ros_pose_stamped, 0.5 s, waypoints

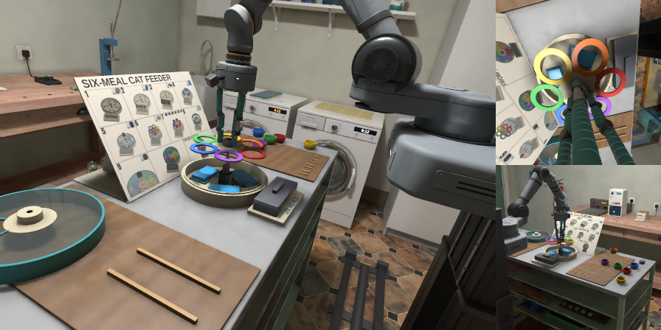R 549 -17 152, 0 1 -100, -88 -47 0, 34. Base. Camera 212 685 409, 33 -86 -39, -90 -41 13
pose: {position: {x: 0.5488, y: -0.0169, z: 0.1519}, orientation: {x: -0.857, y: 0.515, z: 0.004, w: 0.005}}
gripper: {position: 0.0340}
base: {forward: 0.0000, left: 0.0000, turn_left: 0.000}

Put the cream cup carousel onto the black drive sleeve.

pose: {position: {x: 0.5481, y: -0.0170, z: 0.1469}, orientation: {x: -0.858, y: 0.514, z: -0.001, w: 0.001}}
gripper: {position: 0.0245}
base: {forward: 0.0000, left: -0.0002, turn_left: 0.000}
